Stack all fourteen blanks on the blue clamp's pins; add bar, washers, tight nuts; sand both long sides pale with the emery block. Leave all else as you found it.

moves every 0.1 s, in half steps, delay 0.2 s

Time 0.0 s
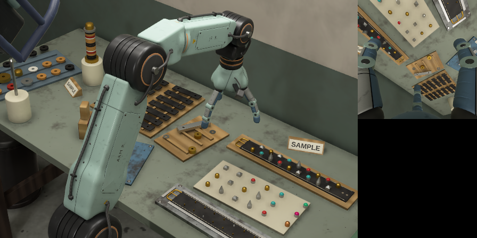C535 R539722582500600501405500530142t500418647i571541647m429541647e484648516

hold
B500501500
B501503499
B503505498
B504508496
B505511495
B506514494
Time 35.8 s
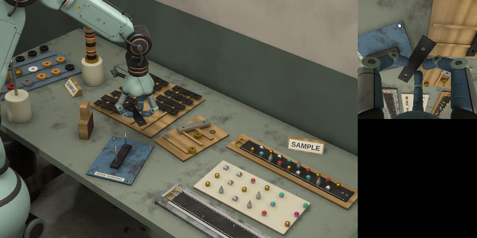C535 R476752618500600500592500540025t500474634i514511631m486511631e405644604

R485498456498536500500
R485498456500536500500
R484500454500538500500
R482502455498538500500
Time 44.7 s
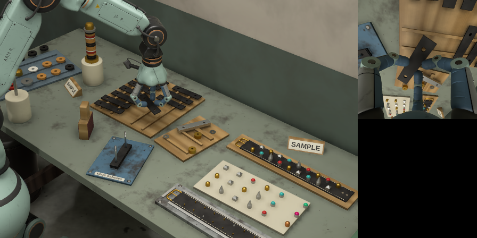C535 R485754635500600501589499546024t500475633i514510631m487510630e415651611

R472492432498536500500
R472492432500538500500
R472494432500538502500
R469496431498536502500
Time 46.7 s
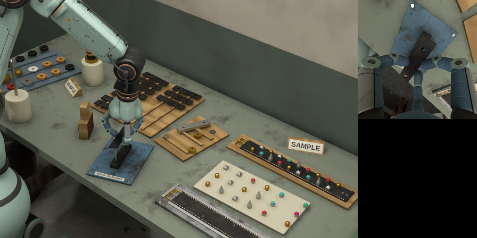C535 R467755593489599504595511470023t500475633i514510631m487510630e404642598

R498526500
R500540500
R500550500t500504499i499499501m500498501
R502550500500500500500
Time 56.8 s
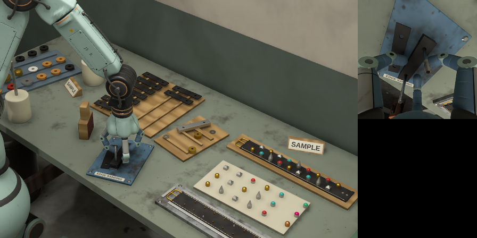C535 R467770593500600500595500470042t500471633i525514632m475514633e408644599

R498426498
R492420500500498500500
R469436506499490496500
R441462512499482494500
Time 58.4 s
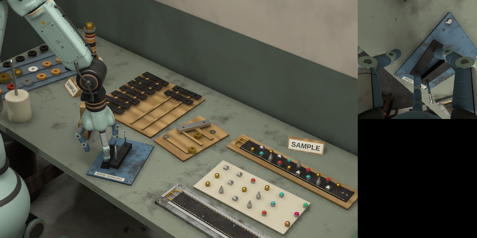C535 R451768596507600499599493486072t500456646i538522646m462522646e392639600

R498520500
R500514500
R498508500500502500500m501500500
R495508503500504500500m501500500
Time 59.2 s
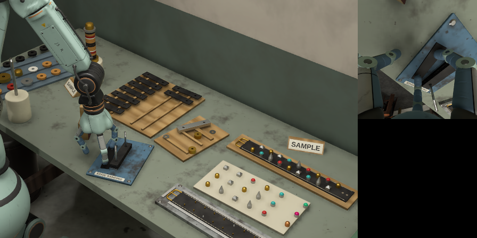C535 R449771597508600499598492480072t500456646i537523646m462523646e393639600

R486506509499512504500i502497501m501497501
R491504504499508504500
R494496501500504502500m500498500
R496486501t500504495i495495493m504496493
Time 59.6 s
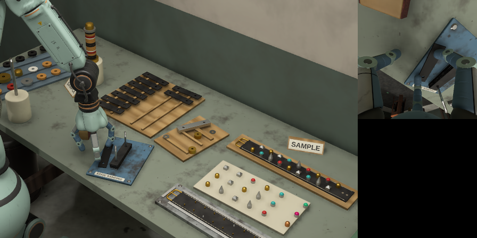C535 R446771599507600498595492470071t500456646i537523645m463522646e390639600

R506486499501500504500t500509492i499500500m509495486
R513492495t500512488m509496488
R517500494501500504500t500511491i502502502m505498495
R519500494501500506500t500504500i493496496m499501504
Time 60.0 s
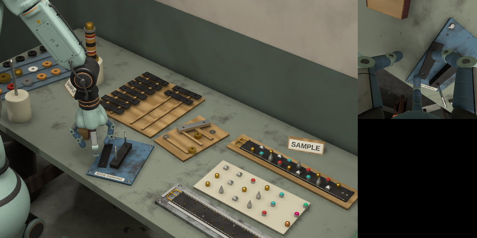C535 R446769599506600498595494469059t500463640i536520644m470516637e389638600

R521500494501500506500t500494504i496498494m502499498
R521500494501500504500t500499500i491495488m502499497
R517500494501500504500t500499497i493496491
R513500495503500504500t500502495i498499494m501499499
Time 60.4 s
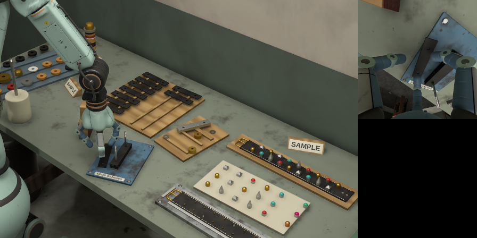C535 R450769597502600499595498469052t500466638i532518641m473515635e393639600

R507500496t500501497i498499498
Rt500502498
R500500500t500503500
Rt500500501i498499499m502499499
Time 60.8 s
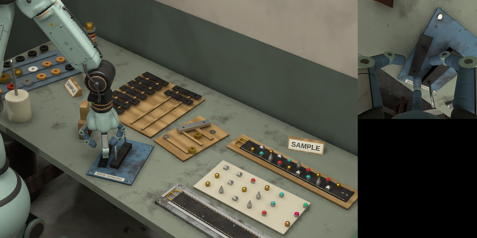C535 R453769597500600500595500469045t500468633i527515633m475514633e397640600

R500500500500498500500t500500501i497498499m503498499
R496500501500494500500t500498504i500500503m500500503
R492502502502488502500t500493510i507504510m493505510
R488502502502484502500t500489511i512507512m489507511
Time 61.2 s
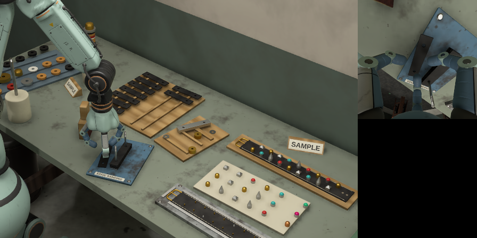C535 R452769597500600500596500471041t500469634i524514633m477513633e396640600

R488502500502484502500t500491508i510506510m489507510
R490500500502486500500t500494504i507504505m492504506
R490500502502486500500m496502503
R488502502502486502500t500498500
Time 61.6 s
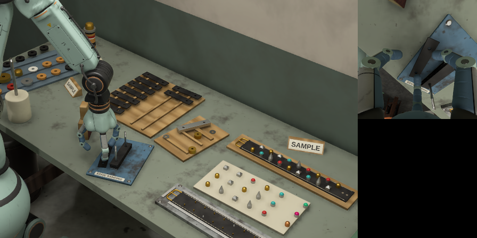C535 R450769597499600502598501481066t500459645i536521645m465520645e396640600

R490502502502486502500
R494506499
R498510500502496500500
R500510500
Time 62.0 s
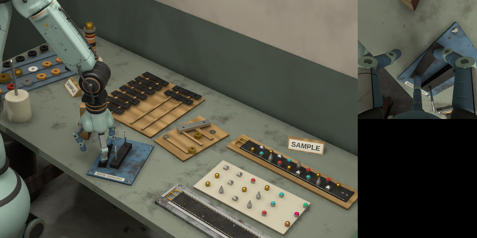C535 R448769597499600503600502491071t500456646i537522646m462522646e395640600

R500510500
R498508502500504502500
R495508505500510502500m500502501
R493508507502518502500
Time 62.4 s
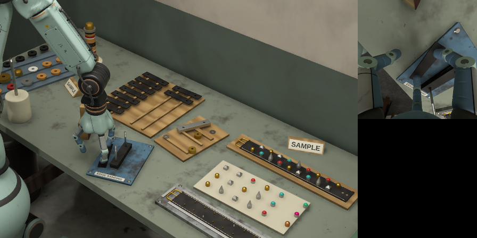C535 R448770597499600503600501491071t500456646i538522646m463521645e395640600

R491508508502524502500
R489508508502526502500m500500502
R491506508502524502500
R493506506504518501500m499499502
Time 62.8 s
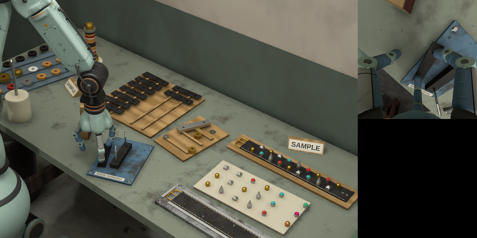C535 R447770598500600502597501475071t500456646i538522646m463523645e394639600

R495506503504510501500
R496494503
R498484502t500504496i495497493m504495494
R506486499500502502500t500509492i490494487m510493487
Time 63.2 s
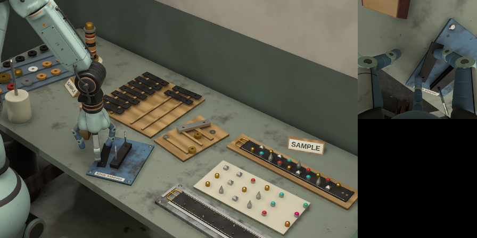C535 R446770599500600503594501467071t500456646i538522646m463523646e393639600

R511494496t500512487i490494488m510494487
R515502495498500500500t500510490i497498494m507496492
R517502492t500504499i500500502m500500502
R519502492498500498500t500495503i498499499m502499499
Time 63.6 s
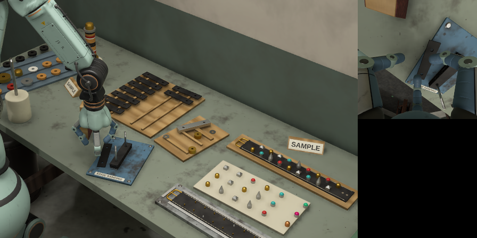C535 R447768599499600503594502467048t500467636i527516634m473516634e392639600

R519502492496500499500t500497499
R517502492t500502496m501499497
R513502495498500500500t500503498i498499499m501499499
Ri496498498m504498498
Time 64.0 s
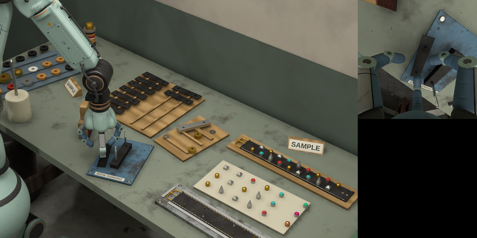C535 R451768597500600501594500467046t500467635i526515633m475514633e395640600

R502500500t500502499i499500500m501500500
Rt500501499i498499499m502499499
Rt500502499i502501501m498501501
Rt500497501i506503503m494504504
R503500505t500494507i514508514m485508514
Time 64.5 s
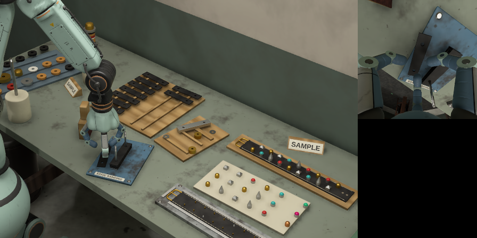C535 R453769596500600500594500467040t500470633i523514632m477513632e397640600

R506498511502502500500t500486513m487507513
R507498513t500489511
R507498513502500498500
R507498513502500498500t500496503
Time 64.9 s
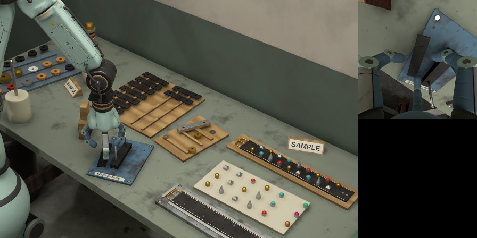C535 R453768598500600500594500466063t500463640i535520644m464520643e397640600

R504498511502502500500t500499499
R504498509t500500499
R503500505502500500500
R502508502
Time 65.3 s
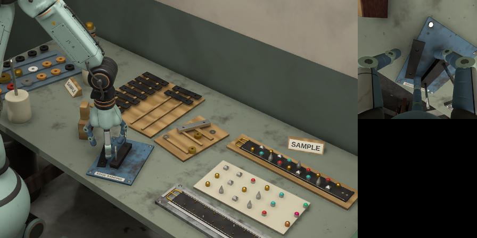C535 R455768600501600502594500465072t500455647i538522646m462522646e397640600

R500516500
R500518500
R500516500
R498508500
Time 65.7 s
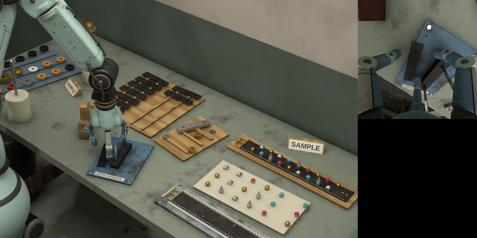C535 R455770601501600502594500465071t500456646i537522646m462522646e399641601

R495504503
R491504504m500500501
R485504505
R483504506
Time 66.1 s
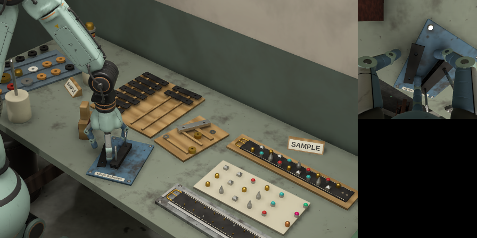C535 R455771601501600502594500465072t500456646i537522646m462523645e400641601

R485504505m500497501
R491502504m500496501
R496498503
R500486500m500496501
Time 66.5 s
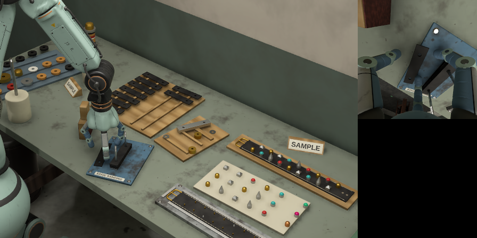C535 R452771602501600502594499466072t500456646i537522646m463524646e397641601

R502476498t500504496i495497493m505496494
R503482495500498500500t500509492i490494486m510495486
R501496494t500512487i490494488m509496487
R502502489498496500500t500510491i499499497m505498494
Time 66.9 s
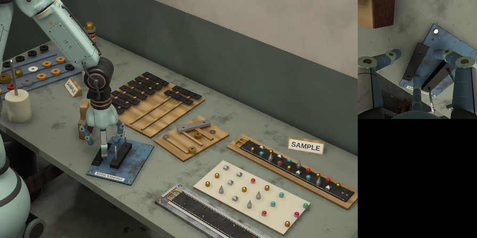C535 R452768602501600502594500465068t500457645i536521645m464520645e395640600

R501504485498494500500t500503499i499500501m500500502
R503504485498492500500t500495504i497499499m503499499
R503502485498492500500t500498499i497498497m503499498
R501502487498494500500t500502496m502499497
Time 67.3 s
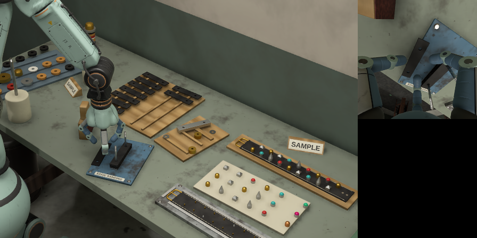C535 R452768600501600501595500468048t500470634i529516635m472516635e395640600

R500502490498496500500t500502496i501500499m502499499
Rt500503498i498499499m504497498
Ri499500500m500499500
Rt500501500i497498499m502499499
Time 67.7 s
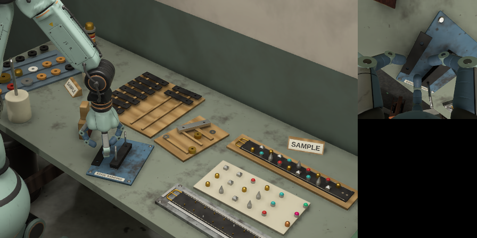C535 R452769597500600500596500473044t500469633i526515633m475515633e396640600

Rt500501500i500500501m498501501
R500502500500498500500
R498512502500496500500
R497522505500494500500m499501500
R499522504i500500499
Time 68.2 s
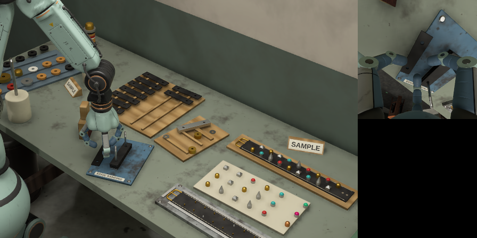C535 R452769597500600500597500474041t500471633i525514633m476514633e397640600

R500518502
R500516500
R500512500
R500506500
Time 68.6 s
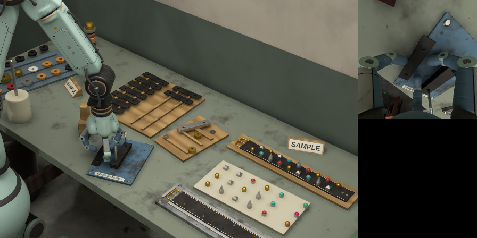C535 R452774598500600500597500476042t500471633i525514632m475514632e401642601

hold
hold
Rt500511500i491495500m509495500
Rt500503499i497499499m503498499
Rt500503500i497498500m503498500
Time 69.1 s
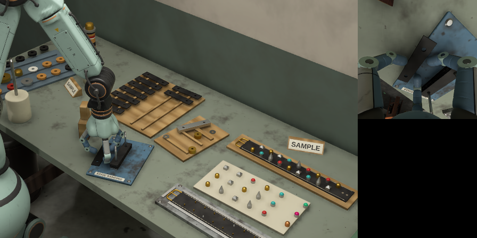C535 R452775598500600500597500476042t500471633i525514632m475514632e402642601

Rt500498500i501500500m504497500
hold
Rt500499500i499499500m501499499
Rt500503498i496497498m501499497
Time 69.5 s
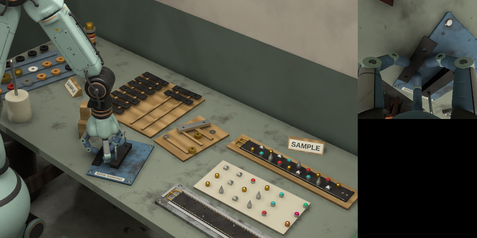C535 R452775598500600500597500476033t500475632i521512632m480512633e402642601

Rt500504498i495497498m501498498
Rt500504499i495497498m503498498
Rt500505498m504497498
hold
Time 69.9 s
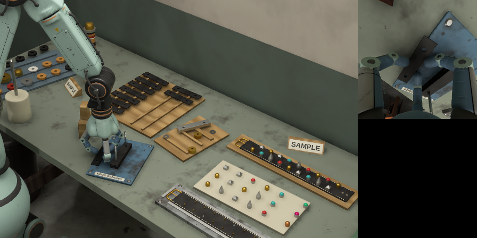C535 R452775598500600500597500476030t500475632i519512632m482511631e402642601

Ri499496499m502496499
hold
R500498500
R500490500
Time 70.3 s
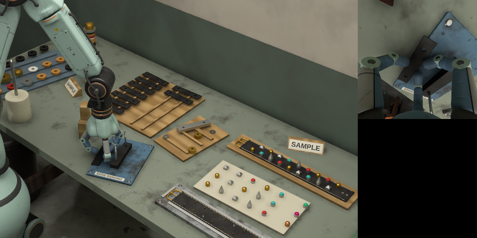C535 R452775598500600500597500476027t500475632i516511631m485511631e402642601

R500472500
R500448500t500505498i498497498m501497499
R500424500
R500408500
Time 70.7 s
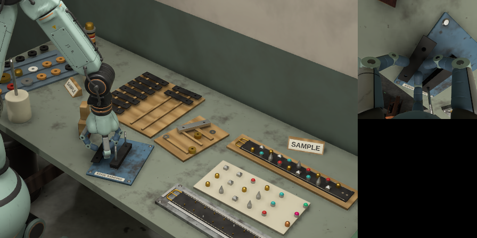C535 R452770598500600500597500476027t500475633i516511631m485511631e399641600

R519418494500502502500
R552450483500508502500
R571482477498510502500
R569502478498510500500
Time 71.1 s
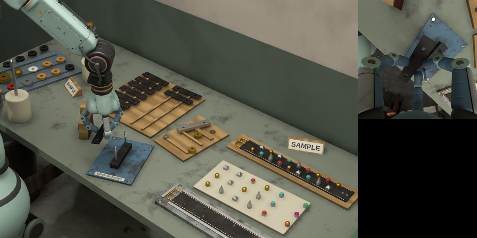C535 R455753597500600500597500475026t500475633i515511630m485511631e386638599

R546506484
R519504494
hold
hold
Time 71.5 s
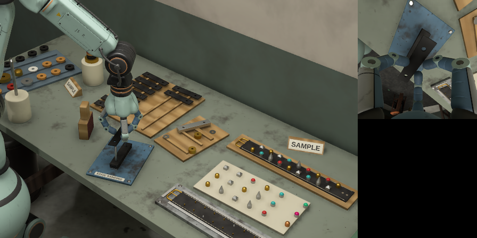C535 R467753593499600500595500470026t500475633i515511630m485511631e397640599

R500500500500502500500
hold
hold
R500506500
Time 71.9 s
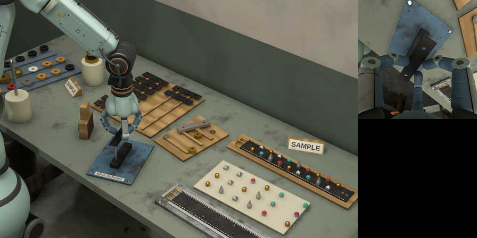C535 R467753593500600500595500469026t500475633i515511630m485511631e397640599

R498510502500498500500
R498510502
R500510500
R500512500
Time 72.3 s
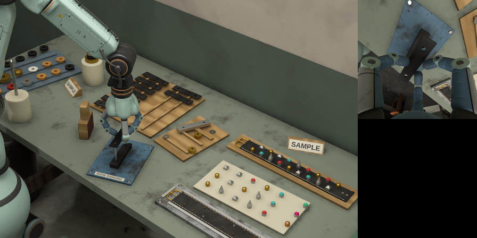C535 R467754593500600500595500470026t500475633i515511630m485511631e398640599

R500514500
R500524500
R500534500
R500542500
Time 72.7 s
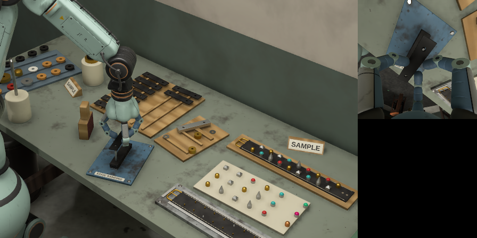C535 R467757593500600500595500470026t500475633i515511630m485511631e399641599

R500546500
R500538500t500503498i502499500m498499500
R498528500t500499499i506501501m494501501
R498514500t500497499i509503502m491503501
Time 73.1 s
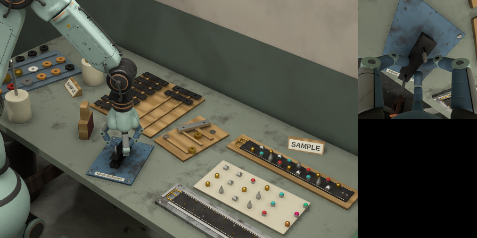C535 R467766593499600499595500469026t500475633i515511630m485511631e405643599

R500504500t500496500i509503502m491503502
hold
Ri503501501m498501501
R500496500i501501500
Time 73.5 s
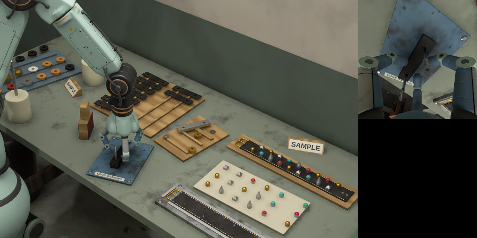C535 R467769593500600500595500470039t500472632i524513632m476514632e408644599

R500470500
R500440500
R504418507500498500500t500501500
R510416520500492500500
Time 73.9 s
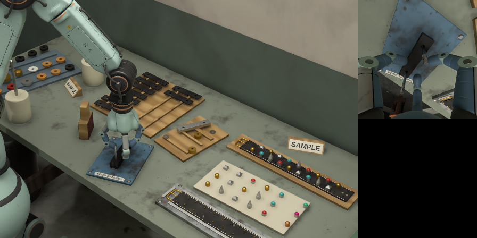C535 R467765593500600500595500470042t500471633i525515633m475514633e406643599

R524448548500480500500
R538482576500470502500
R545502589500466502500
R547506590500464500500
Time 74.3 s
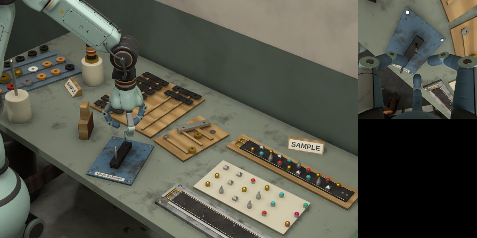C535 R472750603500600499599500483042t500472633i525515632m475514633e400641600

R545508591502462500500
R545510591502462500500
R545512591502464500500
R545512591502464500500
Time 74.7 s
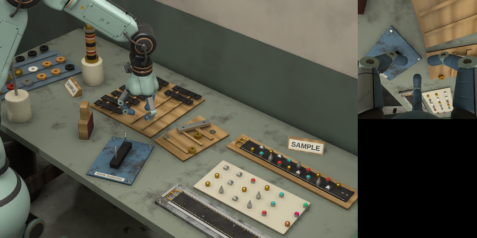C535 R481752620500600499600501507042t500472633i525515632m475514633e407645604

R543514589502464500500
R545514589502464500500
R545514591502464500500
R545514589502464500500
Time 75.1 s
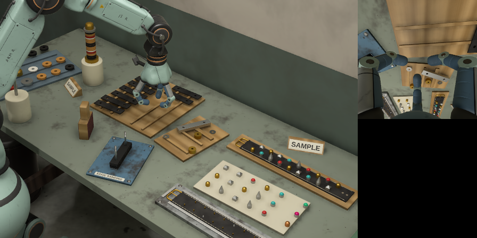C535 R490754640499600499594501534042t500472633i525515632m475514633e417652612

R543516587502464498500
R542518585502466498500
R541524581502466500500
R538532574502464500500
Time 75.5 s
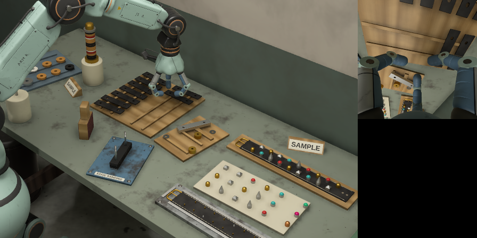C535 R501758662500600499580501560042t500472633i525515632m475514633e429667623

R531540561502468500500
R521540543502476500500
R511524522502486498500
R503508505
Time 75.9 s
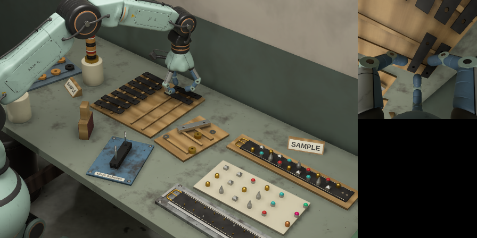C535 R507765674499600499565501576042t500472633i525515632m475514633e435679630

hold
hold
R500510500500502500500
R500520500
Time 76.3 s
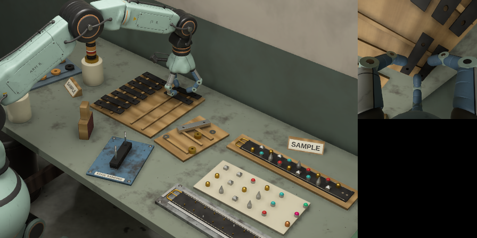C535 R508767676500600500562500578042t500472633i525515632m475514633e437682631

R500522500
R500520500
R500516500
R498510498
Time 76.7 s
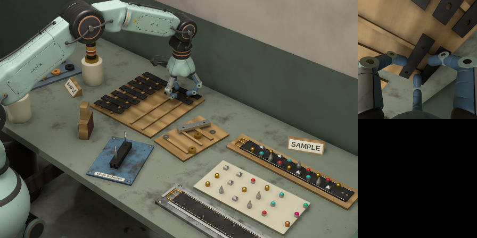C535 R508770676500600500563500578042t500472633i525515632m475514633e437683632

R495504495
R492502491t500505500i495497501m505497500
R497504495i491495501
R502506502i494496500m505497500
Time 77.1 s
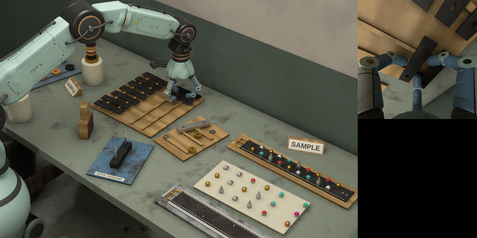C535 R507772675500600500563500578041t500472633i525515632m475514633e437683632

Rt500498500i495497500m505497500
Rt500500499i499499499m502499499
Rt500503498i497497497m504497497
Ri497498497
